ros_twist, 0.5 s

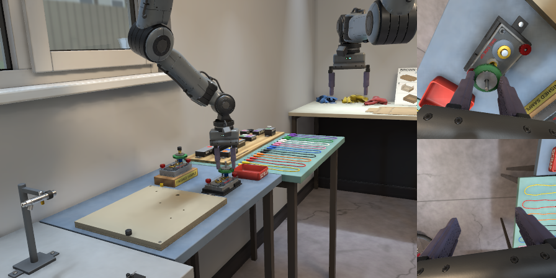R 508 -95 1099, 0 0 -100, 0 100 0, 94. L 332 279 875, 0 0 -100, -29 96 -1, 41. Base. Camera -828 -188 1239, 89 40 -21, 40 -91 -6

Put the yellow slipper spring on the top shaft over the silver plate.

right_twist: {linear: {x: 0.000, y: 0.000, z: 0.000}, angular: {x: 0.00, y: 0.00, z: 0.00}}
right_gripper: {position: 0.094}
left_twist: {linear: {x: -0.020, y: 0.055, z: 0.096}, angular: {x: 0.00, y: 0.00, z: -0.13}}
left_gripper: {position: 0.022}
cmd_vel: {linear: {x: 0.000, y: 0.000}, angular: {z: 0.000}}
